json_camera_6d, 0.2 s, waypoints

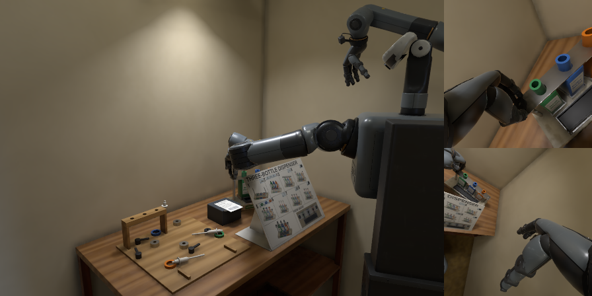R 540 -274 1220, 36 93 3, -11 1 99, 96, tips 17 -13 122, 29 106 123, 6 107 125, -18 107 121. L 62 135 1571, -1 98 22, 22 21 -95, 26, tips 17 -25 124, 25 -68 125, 6 -66 124, -13 -42 57. Base. Camera 653, -1 -97 -23
{"right": {"position": [0.540, -0.274, 1.220], "rotation": [-0.925, 0.364, -0.106, -0.111, 0.008, 0.994], "gripper": 0.096, "thumb": [0.017, -0.013, 0.122], "index": [0.029, 0.106, 0.123], "middle": [0.006, 0.107, 0.125], "ring": [-0.018, 0.107, 0.121]}, "left": {"position": [0.062, 0.135, 1.571], "rotation": [0.974, -0.042, 0.221, 0.224, 0.214, -0.951], "gripper": 0.026, "thumb": [0.017, -0.025, 0.124], "index": [0.025, -0.068, 0.125], "middle": [0.006, -0.066, 0.124], "ring": [-0.013, -0.042, 0.057]}, "base": [0.000, 0.000, 0.000]}

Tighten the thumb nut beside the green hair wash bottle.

{"right": {"position": [0.540, -0.273, 1.221], "rotation": [-0.925, 0.364, -0.106, -0.111, 0.008, 0.994], "gripper": 0.096, "thumb": [0.017, -0.013, 0.122], "index": [0.029, 0.106, 0.124], "middle": [0.006, 0.107, 0.125], "ring": [-0.018, 0.107, 0.121]}, "left": {"position": [0.062, 0.135, 1.572], "rotation": [0.798, -0.129, 0.589, 0.603, 0.178, -0.777], "gripper": 0.034, "thumb": [0.017, -0.022, 0.124], "index": [0.025, -0.072, 0.125], "middle": [0.006, -0.071, 0.124], "ring": [-0.013, -0.041, 0.061]}, "base": [0.000, 0.000, 0.000]}
